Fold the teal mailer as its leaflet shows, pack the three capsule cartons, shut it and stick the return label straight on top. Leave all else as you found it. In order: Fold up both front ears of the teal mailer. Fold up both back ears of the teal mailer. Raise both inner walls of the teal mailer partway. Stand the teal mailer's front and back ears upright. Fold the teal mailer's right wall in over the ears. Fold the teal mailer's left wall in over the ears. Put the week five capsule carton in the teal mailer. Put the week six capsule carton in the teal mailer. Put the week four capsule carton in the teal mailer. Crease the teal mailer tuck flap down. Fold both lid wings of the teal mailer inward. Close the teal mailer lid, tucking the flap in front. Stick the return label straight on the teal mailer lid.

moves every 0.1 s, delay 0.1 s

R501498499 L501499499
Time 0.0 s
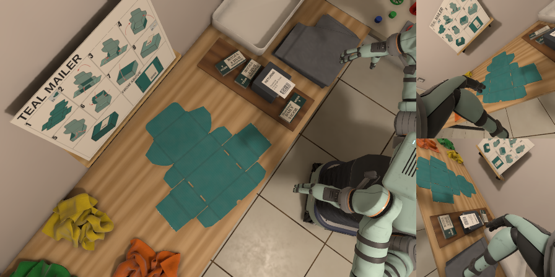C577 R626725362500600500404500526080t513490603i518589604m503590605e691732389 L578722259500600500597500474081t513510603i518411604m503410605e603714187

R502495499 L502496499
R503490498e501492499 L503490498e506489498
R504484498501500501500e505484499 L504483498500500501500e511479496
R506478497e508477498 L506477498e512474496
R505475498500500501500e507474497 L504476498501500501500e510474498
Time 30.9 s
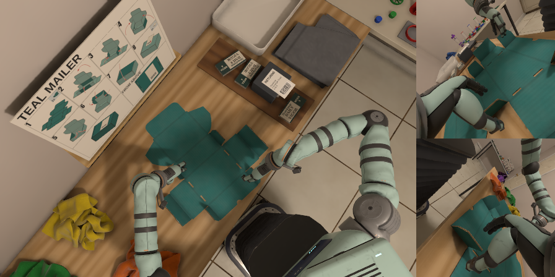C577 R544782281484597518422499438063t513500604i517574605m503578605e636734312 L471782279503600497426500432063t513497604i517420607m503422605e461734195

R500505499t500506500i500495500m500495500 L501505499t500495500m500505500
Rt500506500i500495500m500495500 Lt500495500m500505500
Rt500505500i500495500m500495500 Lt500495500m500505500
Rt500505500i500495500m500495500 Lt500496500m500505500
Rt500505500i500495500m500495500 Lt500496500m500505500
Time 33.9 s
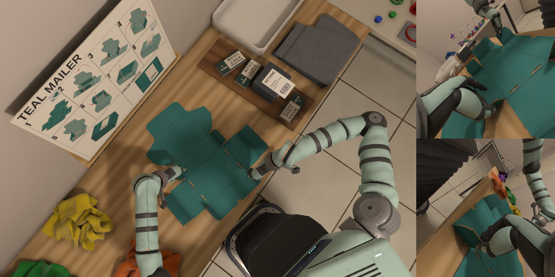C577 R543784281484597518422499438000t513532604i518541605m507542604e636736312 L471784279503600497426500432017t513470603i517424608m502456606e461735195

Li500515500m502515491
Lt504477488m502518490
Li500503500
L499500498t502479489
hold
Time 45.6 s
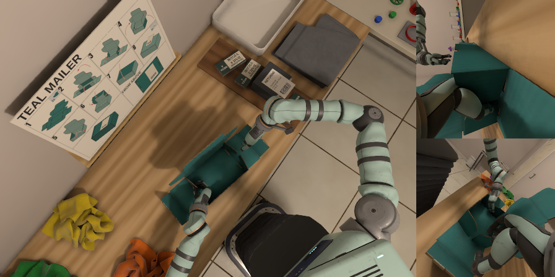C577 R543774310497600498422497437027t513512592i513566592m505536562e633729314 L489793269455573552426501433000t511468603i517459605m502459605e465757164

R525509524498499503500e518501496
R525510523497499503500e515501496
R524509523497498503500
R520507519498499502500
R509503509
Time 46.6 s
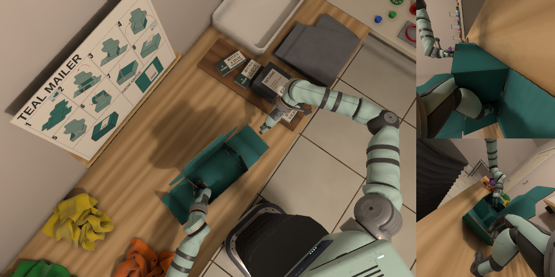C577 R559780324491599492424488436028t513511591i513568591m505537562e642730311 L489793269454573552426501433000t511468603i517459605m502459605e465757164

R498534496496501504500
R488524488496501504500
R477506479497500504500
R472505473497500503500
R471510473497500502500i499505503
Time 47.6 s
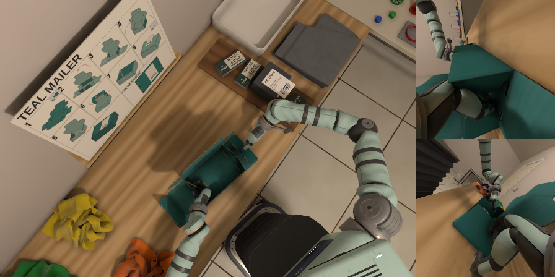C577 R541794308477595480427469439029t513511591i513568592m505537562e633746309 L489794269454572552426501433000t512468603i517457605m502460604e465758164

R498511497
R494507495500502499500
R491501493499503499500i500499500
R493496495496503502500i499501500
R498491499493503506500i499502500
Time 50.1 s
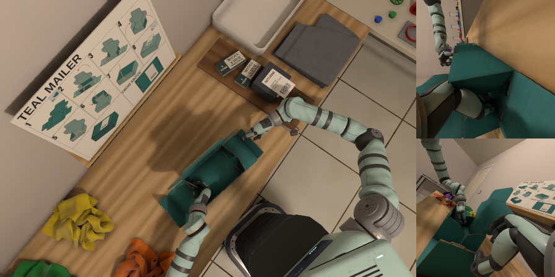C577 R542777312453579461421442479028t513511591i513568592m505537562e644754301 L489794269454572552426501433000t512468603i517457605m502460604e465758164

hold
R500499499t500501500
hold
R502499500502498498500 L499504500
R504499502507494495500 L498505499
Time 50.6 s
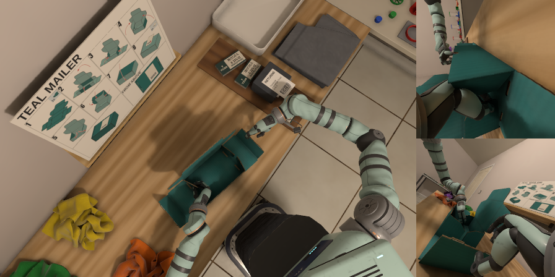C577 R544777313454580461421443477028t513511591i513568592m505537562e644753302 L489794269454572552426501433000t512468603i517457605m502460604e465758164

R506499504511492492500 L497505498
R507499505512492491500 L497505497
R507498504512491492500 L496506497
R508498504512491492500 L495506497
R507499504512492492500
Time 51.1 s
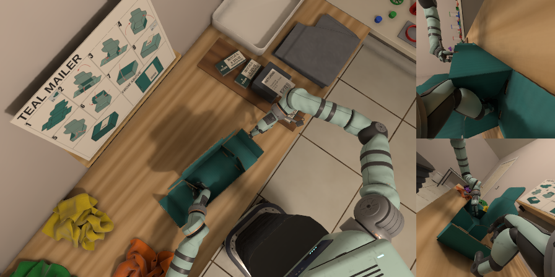C577 R548778315471592472419461456028t513511591i513568592m505537562e642746306 L488794268454572552426501433000t512468603i517458605m502460605e464757163

R507499504512492492500
R506498503511491491500
R506498503511491491500
R505509502508493495500
R501527500502497501500
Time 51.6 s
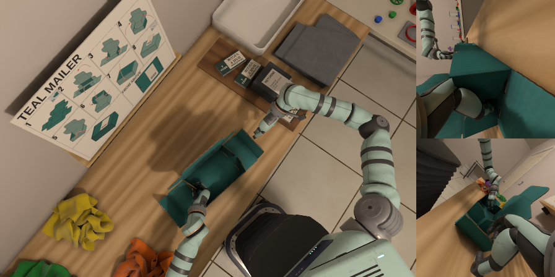C577 R553778318489599490424485437028t513511591i513568592m505537562e639739310 L488794268454573551426501433000t512468603i517458605m502460605e464756163

R494530494497500504500
R485517486496500504500
R480508481496500504500
R479506481496500504500
R480507482496500505500i500500499
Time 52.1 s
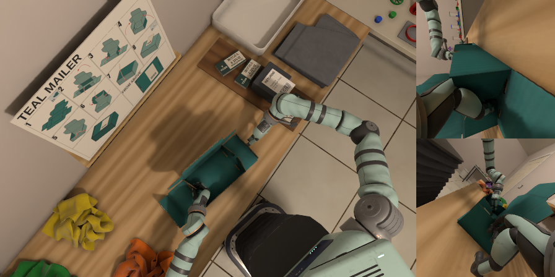C577 R546789312482597484426476437028t513511591i513567592m505537562e636748307 L488794268454573551426501433000t512468603i517458605m502460605e464756163

R481508483496500505500
R485509487
R492510493499500501500i500501500
R496511496
R498512498i500502501
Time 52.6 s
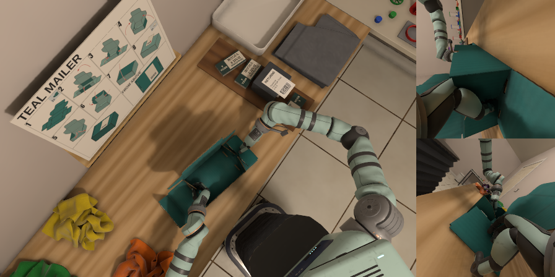C577 R539795306477595479428469438028t513511591i513567591m505537562e630755305 L488794268454573551426501433000t512468603i517458605m502460605e464756163

R499509498
R499504498
hold
hold
R497503498504501496500 L497507500
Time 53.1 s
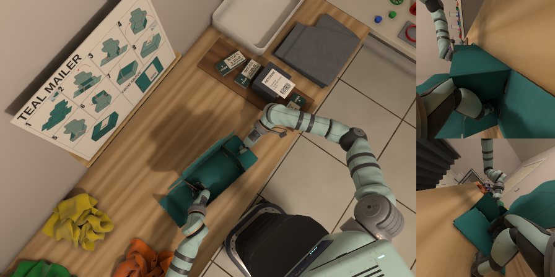C577 R538798306477595479428469438028t513511591i513568591m505537562e630757304 L488794268454573551426501433000t512468603i517458605m502460605e464756163

R495504497507502492500 L497508500
R494503496505502494500i499500501
R494502495501502497500t501499500
R494502495i499502502
R494502495i499504502
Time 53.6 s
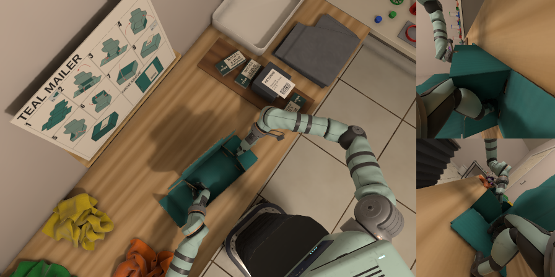C577 R536798304484598486424479439027t513511591i513565590m505537562e628754305 L488794268454573551426501433000t511468603i517458605m502460605e464756163

hold
Ri499505502
L496508499
Rt500501500
Ri499504501
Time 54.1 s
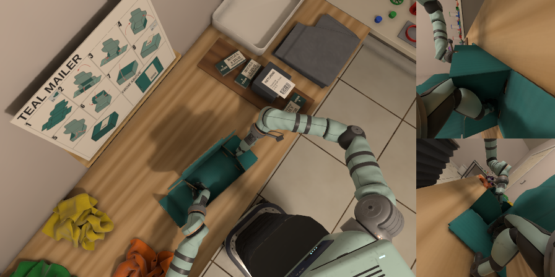C577 R536798304484598486423479439029t513510591i513567591m505537562e627755305 L488794268454573551426501433000t511468603i517458605m502460605e464756163

Rt500502499i499504501
R498499498498501502500
R498495498496501504500
R498492499495501506500t500502500
R498490499494501507500t500504499i501496499m500500499
R498490499492502508500t500506499i501493498m500500497
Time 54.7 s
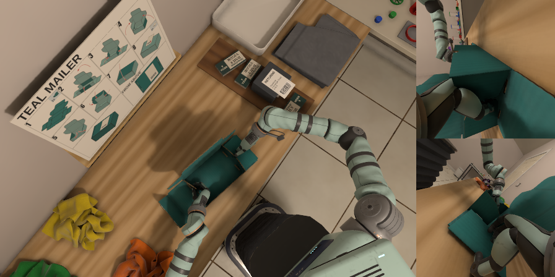C577 R536796304477595481424470442031t513510591i512571592m505537562e629756304 L488794268454573551426501433000t511468603i517458605m502460605e464756162

R499490499491502508500t500507499e505505496
R498493499494501505500t500507499i500495499m500500497
Rt500504499i500500501m500500497
Rt500503499i499502501
Rt500502500i499503501m500500497
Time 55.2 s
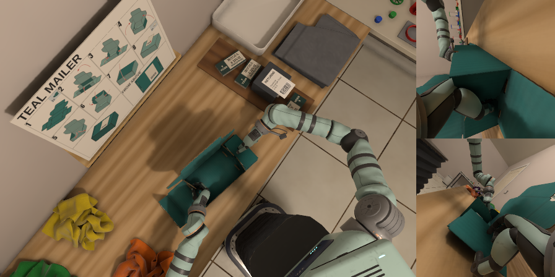C577 R536793304468591472427458447026t513512591i514564591m505537558e631758303 L488793268454572552426501433000t511468603i517458605m502459605e464756162

Rt500501500i499504501
R497495498497502502500t500500499m500500501
R495487498492506505500t500500499i500503500
R493481498488509506500i500502500m500500503
R492479497487510504500
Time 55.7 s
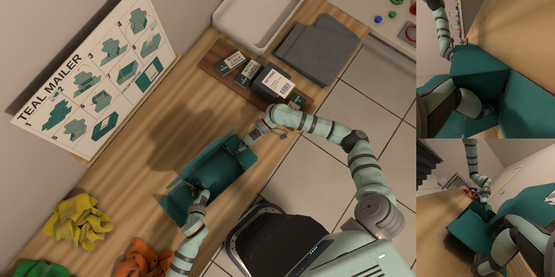C577 R535791304464588469426452452029t513510591i513568592m505537557e632759302 L488793268454572552426501433000t511468603i517458605m502459605e464756162

R489480494489510503500m500500502
R486483491491508502500t500504500i500498500 L497509500
R483486488493505502500m500500499
R481491485495503502500i500497499m500500497
R480495483497501502500t501503500
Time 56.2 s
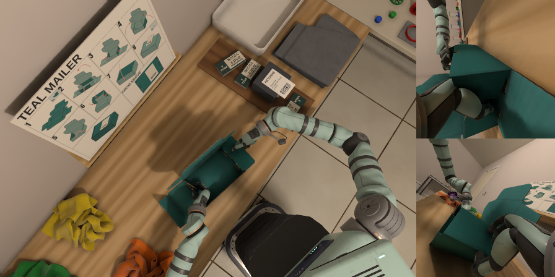C577 R529781301453579459423441474027t512512591i513567591m505537559e633761300 L488794268454573551426501433000t511468603i517458605m502459605e464756163

R481497483i500499500m500500499
R490496491t501499500i500502501m500500505
R508494507499502499500t500498500
R522493521499503499500t500498500
R528495526500502499500t500499500m500500502e521489504
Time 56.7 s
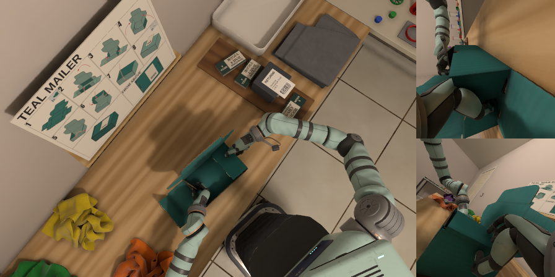C577 R526779298451577458423440478028t513512591i513568592m505537561e633761300 L488794268454573551426501433000t511468603i517458605m502459605e464756163

R529496527501501498500
R529497527501500498500
R523497521501500498500
R511498510
hold
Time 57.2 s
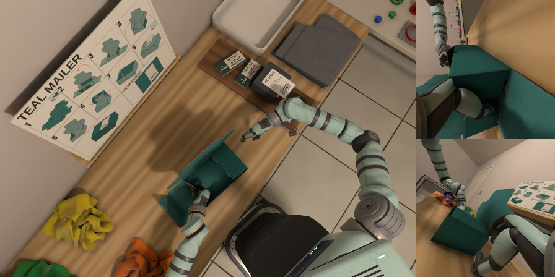C577 R540777311453578460422442479028t513511591i513568592m505537562e641756301 L488794268454573551426501433000t511468603i517458605m502459605e464756163

hold
hold
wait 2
R498499500
hold
hold
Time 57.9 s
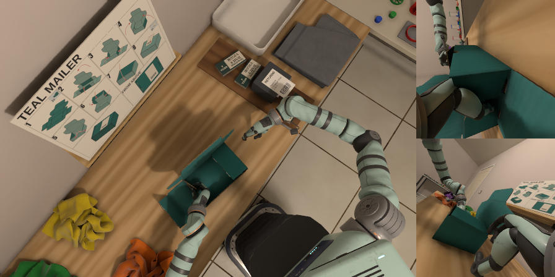C577 R540777311453579460421442478028t513511591i513568592m505537562e641756301 L488794268454573551426501433000t511468603i517458605m502459605e464756163

hold
Ri500500501
Rt501497505i500505506m500501507
Rt503490511i501512512m499510527
Rt500484512i503515511m498534540
Rt498483508i504515506m499546534
Rt499488502i504509501m500542517
Rt499494500m500525503
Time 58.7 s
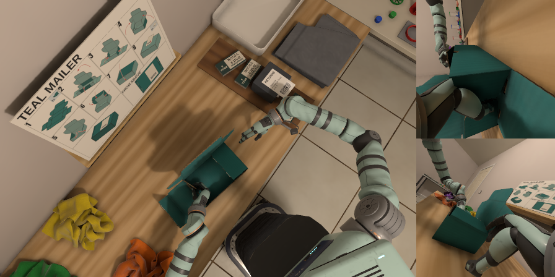C577 R540777311453579460421442478065t513496604i515585604m503563602e641756301 L488794268454573551426501433000t511468603i517458605m502459605e464756163

Rm500512499
Rt500499500
R499499499t500502501i500498501m500498500
R497499497t500508501i500493500m500491500
R495499495500499500500t500511501i500489500m500488500
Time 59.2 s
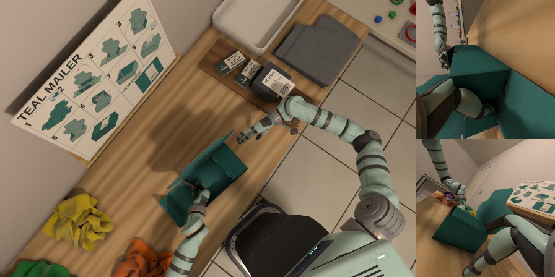C577 R540777311453579460421442478080t513490603i518586605m504589605e641756301 L488794268454573551426501433000t511468603i517458605m502459605e464756163

R494498494499499500500t500513501i500490500m500488500
R493498493t500511500i500490500m500488500
R493498493t500511500i500496500m500493500
R494497494t500503500i500497500m500495500
R494497494499499499500t500504500i500496500m500496500
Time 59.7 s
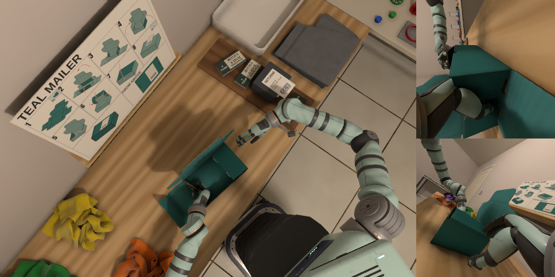C577 R537777308453578459422442478052t513507605i517571606m504571605e639757301 L488794268454573551426501433000t511468603i517458605m502459605e464756163

R494498494t500505500m500498500
R494498494t500499500i500500499
R494498494t500502500i500498500m500498500
R494498494499500500500t500500499i500499500m500499500
R494498494499499500500t500501500
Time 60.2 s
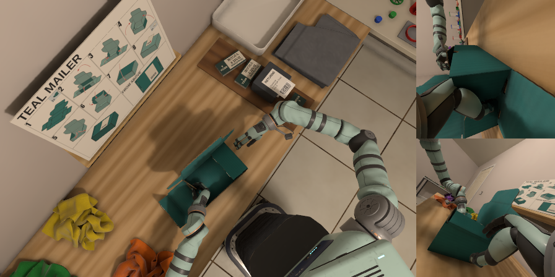C577 R534776305454578458421442478045t513510605i517569605m504568605e637757302 L488794268454573551426501433000t511468603i517458605m502459605e464756163

R493498494
R493498493
R490502489500500502500
R486507486500500504500
R484508485502499504500
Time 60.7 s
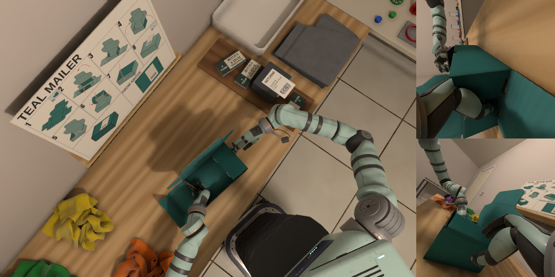C577 R530776300453577457423440478043t513511605i517567605m504567605e634760300 L488794268454573551426501433000t511468603i517458605m502459605e464756163

R485506485504499504500e491508496
R487504486506500504500e494505497
R489504488508500503500
R493504491512499501500 L497506500
R495504494515498498500t501501500 L497504499
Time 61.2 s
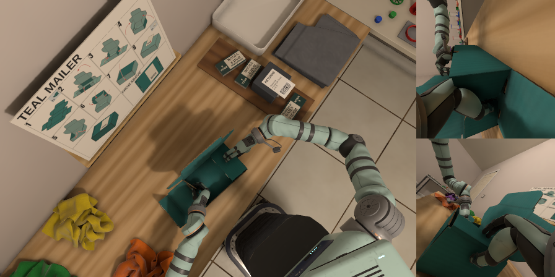C577 R523779294449577463427438471045t512509605i517567605m504568605e630763299 L488794268454573551426501433000t511468603i517458605m502459605e464756163

R496504495516498496500t501507500i500497500m500499500 L497502499
R496503496517498496500t501509499i500495499m500498499 L497501500
R497503497517498495500 L498501500
R498503496516498495500i500495500m500497500 L499501500
R498503496517498496500t500506500
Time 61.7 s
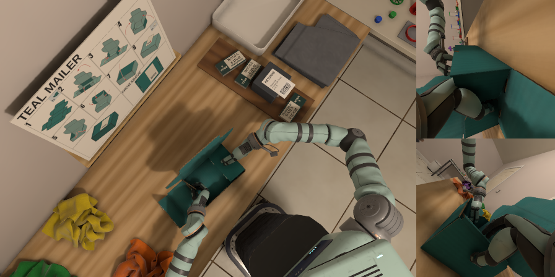C577 R521782293456589487425455452040t513512604i517564605m504566604e629756304 L487793268454572552426501433000t512468603i517458605m502459605e464756162

R498504496517498496500t500504500i500498500
R498504496517498496500t500502500i500501500
R498505496517498496500
R498505497516498496500t500501500i500502500m500501500
R498504497515498496500t500501500
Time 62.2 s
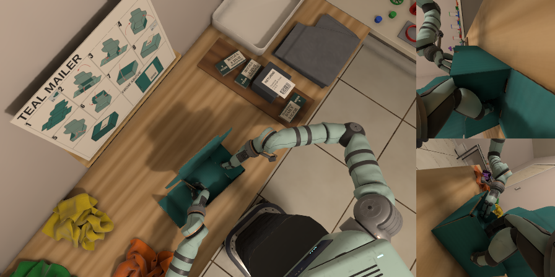C577 R521785292464591518424482437039t513512604i517563605m504564605e624751307 L487793268454572552426501433000t512468603i517458605m502459605e464756162

R498503498510499497500t499500500i501501500
R499501499504500499500
Ri500501500
Rt500501500
Rt500503500i500499500
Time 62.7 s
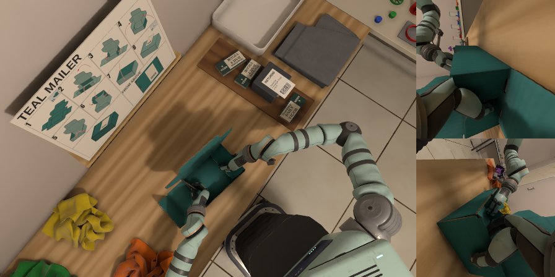C577 R520786292467590529424493435041t512510604i518564605m504565605e623751308 L487793268454572552426501433000t512468603i517458605m502459605e464756162

R502501500502500502500t501513498i500493499m500497499
R504502501504500504500t501520497i500489498m500495499
R505503502505501505500t501520497i500488498m500493499
R504503502505501505500t502519496i500489498m500493499
R502503501504500505500t503518496i500490498m500493499
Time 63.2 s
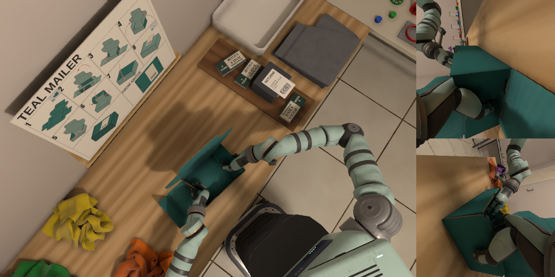C577 R522787293462586535424492435024t511520603i518556604m504559604e627754306 L487793268454571552426501433000t512468603i517458605m502459605e464756162

R502504501504500506500t503517496i499489498m500494499
R502505501505501506500t504517495i499488497m500495499
R502506502505501505500t504518495i499485496m500495499
R502506503505501505500t505518494i500484495m500494499
R502506503505501505500t506518494i500483494m500493498
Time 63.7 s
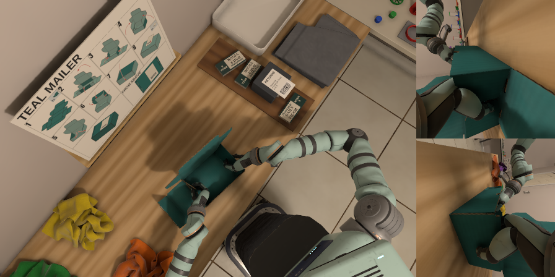C577 R523788294454579542424491435015t510526602i517555605m504554603e631757303 L487793268454571552426501433000t511468603i517458605m502459605e464756162

R502506503503500503500t506519493i499482493m500492497
R501505503501500501500t507519493i499481493m500491497
hold
R500503502t508520492i499481492m501491496
hold
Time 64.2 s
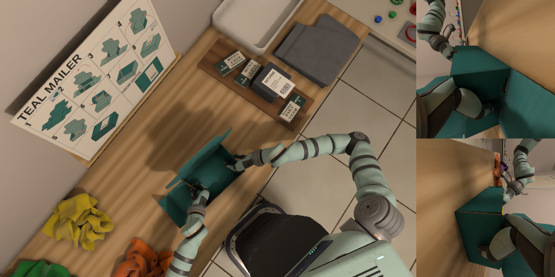C577 R523789295450574546425490435008t510530602i520551604m503551604e634760301 L487793268454572552426501433000t511468603i517458605m502459605e464756162

Rt508521492i497481492m500491496
R500505502499500500500t508518493i497484493m500492496
R499507502498500502500t508515495i497486495m500493497
R499510503498500502500t508513496i497487495
R499510503t504514495i499489496m500496499
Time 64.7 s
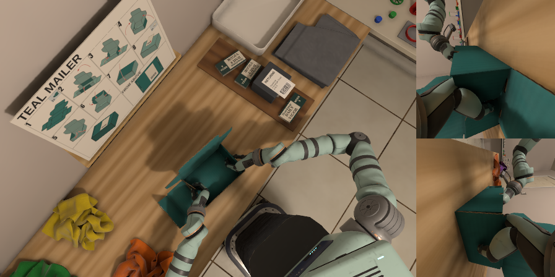C577 R523789295449573544425487435008t510530602i518550604m504551603e634760300 L487793268454572552426501433000t511468603i517458605m502459605e464756162

R499510503t504514495i500491496
R499511503t504513496i500492497m500498500
R499512503t505512496
R499514503500499500500i500494498
R499514503
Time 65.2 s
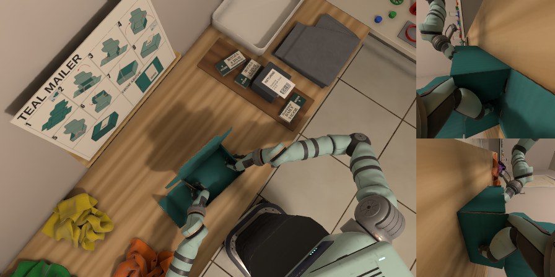C577 R523790295449574544425486436005t509530602i517547603m504550604e634760300 L487793268454572552426501433000t511468603i517458605m502459605e464756162

Rt506511497
hold
hold
hold
hold
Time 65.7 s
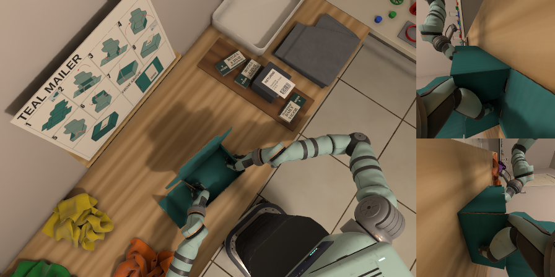C577 R523791295450575543424487436005t508530602i518546603m504549603e634760300 L487793267454572552426501433000t511468603i517458605m502459605e464756162

R499512503
hold
hold
R499507503501499503500t505509498i499497499
R498503503500498503500t502504499i500499500
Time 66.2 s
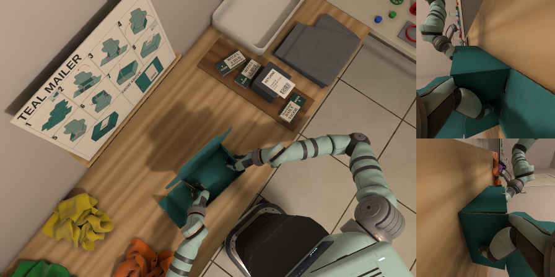C577 R523791295450575543424487436005t508529602i518546603m504549603e634760300 L487793267454571552426501433000t512468603i517458605m502459605e464756162

R498499502500498504500t499500500i500499500
R498496502500498504500t499500500i501500500
R499496501
R500497499500499502500
Rt500502499i499499499
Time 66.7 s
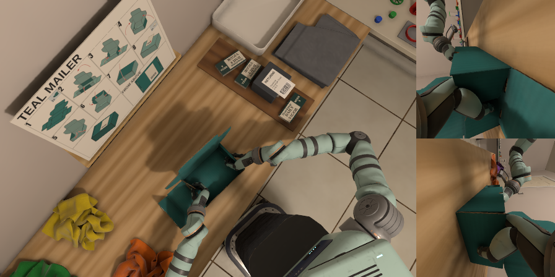C577 R523790296447574542426484435007t508527603i518547603m504549603e634759301 L487793268454572552426501433000t512468603i517458605m502460605e464756162

R501499499t500503499
hold
Rt500504499i500499500
hold
Rt500505499i500498500
hold
R501499499t500505498i500498499
hold
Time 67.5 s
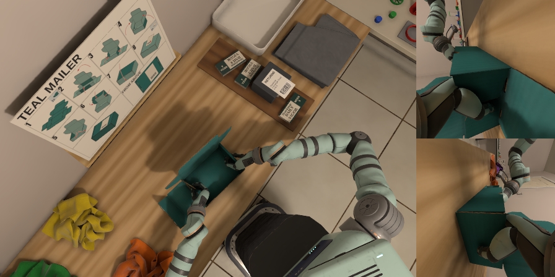C577 R523790295446574542426483435007t508528603i518546603m504549603e635759301 L487793268454572552426501433000t512468603i517458605m502460605e464756162

Rt500506498
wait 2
R501501500t505502501i500504502m500502502
R501503500t505510498i499498500m500499500
R501504499t506518494i499492497m500495498
R501505499t505519493i499490496
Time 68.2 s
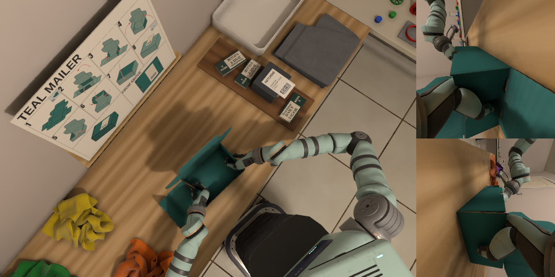C577 R523790296446573542426483435007t510529603i518548604m504550605e635759300 L487793268454572552426501433000t512468603i517458605m502460605e464756162

R501506499t504517494i500492497
R501507500t504514495i500494498m500496499
R500508500t505512496i500495498m500497499
R500510500t505510498i500497499m500498500
R501511500t505508498i500498499
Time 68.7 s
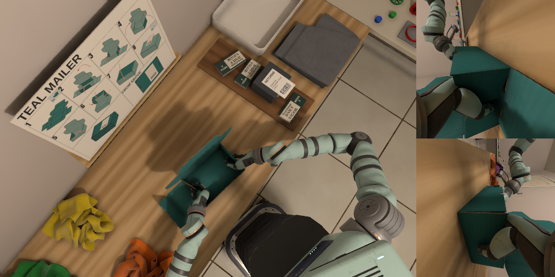C577 R523791295447574541425483436004t509530603i517546604m504548604e635759301 L487793268454572552426501433000t512468603i517458605m502459605e464756162

R501512500t505506499i500499500m500499500
Rt505505499i500501500
Rt505503500m499500500
Rt505503500i500501501
Rt504502500i500501501
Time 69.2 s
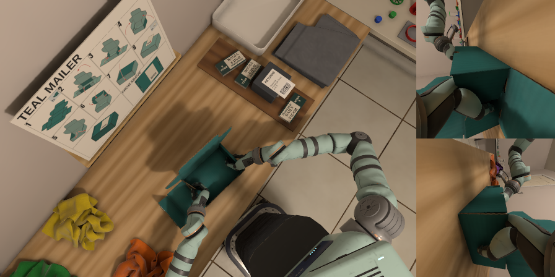C577 R523791295448576540425483436006t509528604i517547604m504548605e635759301 L487793268454572552426501433000t512468603i517458605m502459605e464756162

Lt504471485m503509494
Rt503502499i500501500m501501500
Rt503501500i500502500
hold
R500508502t502499501i500504501m500504501
R500505502505499502500
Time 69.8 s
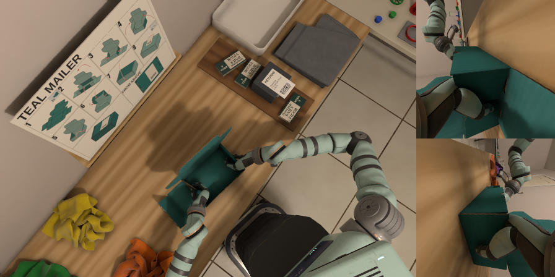C577 R523791295448576540425483436011t511526604i518550605m504550605e634759301 L487793268454572552426501433000t512468603i517458605m502460605e464756162

R499501502506499500500t502499500
R499497502506499499500
R499495501505500500500i500501500
R499495500504500500500
Rt499500500
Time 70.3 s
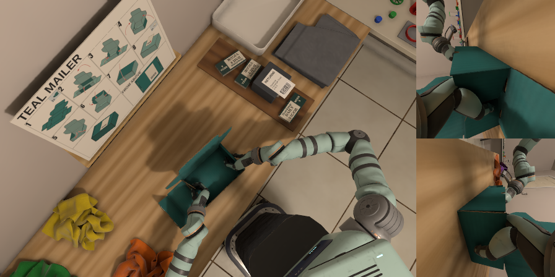C577 R523790296450575544425489434014t513525605i518553606m504553605e633758302 L487793268454572552426501433000t512468603i517458605m502460605e464756162

hold
hold
R500502499t500502500i500498500m500499500
R501504500t501506499i500495499m500498499
R501504500t500502500i500498500m500499500
